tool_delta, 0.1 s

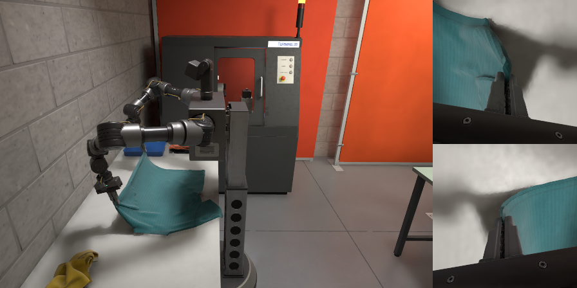R -470 792 1757, 26 97 0, 97 -26 1, 2. L -467 793 1163, 26 97 0, -97 26 0, 4. Base. Camera 934, 0 39 92, 100 -1 0

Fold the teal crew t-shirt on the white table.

R500474515502499500498 L500526514498500500501 B500500500
